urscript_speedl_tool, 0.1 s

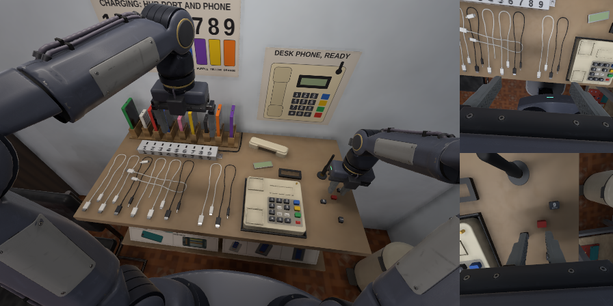R 354 591 356, -1 100 -1, 98 1 -20, 28. L -104 344 382, 0 100 0, 99 0 -12, 110. Base. Camera 1511, 0 75 66, 100 0 0

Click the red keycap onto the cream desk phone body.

speedl(in_tool([0.008, 0.016, 0.019, -0.03, 0.06, 0.03]), a=5) # right
rq_move(191) # right
speedl(in_tool([0.000, 0.000, 0.000, 0.00, 0.00, 0.00]), a=5) # left
rq_move(0) # left
set_base([0.000, 0.000, 0.00])
